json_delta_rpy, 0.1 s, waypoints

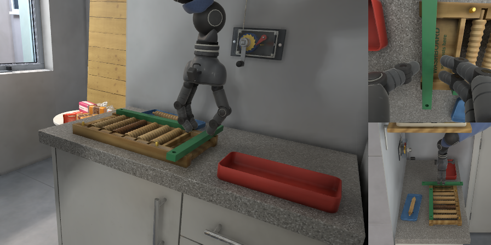R 715 47 75, 2 1 -100, -64 77 0, 35, tips 0 -29 176, 15 28 178, -15 28 178. Base. Camera 429 -601 291, 33 90 -29, 94 -33 7

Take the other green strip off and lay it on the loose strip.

{"arm": {"position": {"x": -12.4, "y": 25.4, "z": 10.0}, "rotation": {"roll": 4.3, "pitch": -2.6, "yaw": -10.6}, "thumb": {"thumb_x": 0.0, "thumb_y": -0.4, "thumb_z": 0.0}, "index": {"index_x": 0.0, "index_y": 0.4, "index_z": 0.0}, "middle": {"middle_x": 0.0, "middle_y": 0.4, "middle_z": 0.0}}, "base": {"forward": -0.5, "left": 0.6, "turn_left": 0.0}}
